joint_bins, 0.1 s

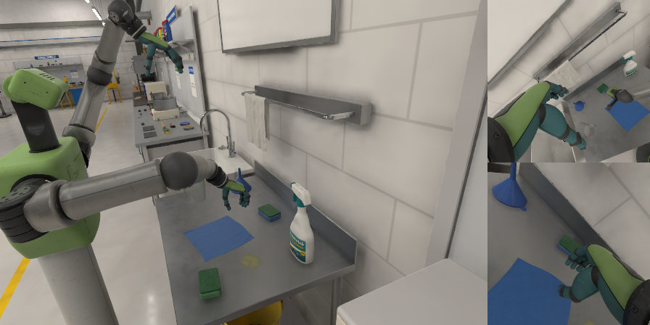R joints 99 10 -116 86 62 -52 78, 607 55 115, -1 -1 -100, 97 24 -1, 44, tips 15 18 124, 21 77 125, 4 76 125, -12 77 122, -28 79 109. L joints 154 36 -97 84 110 -102 51, 427 175 651, 0 0 -100, -100 -5 0, 96, tips 15 12 123, 21 -106 124, 4 -106 125, -13 -107 122, -28 -104 102. Camera 367 -900 689, 27 89 -37, 94 -32 -8

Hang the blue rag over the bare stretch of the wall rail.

121 125 125 123 122 132 130 117 128 128 128 128 128 128 128 128 128 128 128 128 128 128 128 128 128 128 128 128 128 128 255 128 128 128 128 128 128 128 128 128 128 128 128 128 128 128
